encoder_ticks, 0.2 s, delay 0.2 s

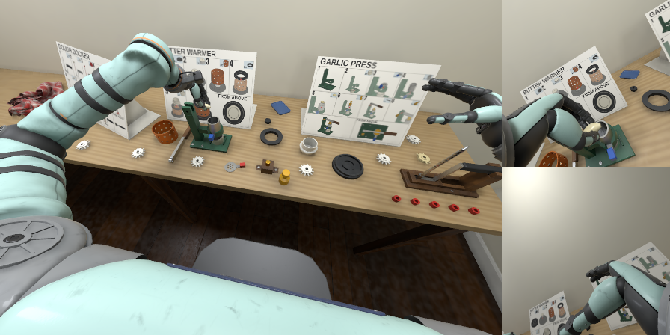R joints -6 74 19 130 104 -22 73, 410 -260 1270, 26 96 -10, 96 -25 11, 81, tips 13 -10 103, 18 89 104, 3 90 105. L joints 50 66 -31 115 87 -98 98, 504 244 1132, 5 -24 -97, -98 -22 0, 11, tips 13 -27 104, 18 -50 106, 4 -51 104. Torso joints 338. Base. Camera 84 14 1457, 55 11 -83, 19 -98 -1
1977,2886,2261,3527,3231,1799,2880,81,13,-10,103,18,89,104,3,90,105,2620,2797,1696,3362,3040,933,3168,11,13,-27,104,18,-50,106,4,-51,104,338,0,0,2048

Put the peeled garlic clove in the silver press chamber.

1976,2886,2263,3528,3232,1798,2880,81,13,-10,103,18,89,104,3,90,105,2634,2756,1646,3325,2967,897,3282,0,15,-37,101,17,-43,102,4,-48,103,338,0,0,2048
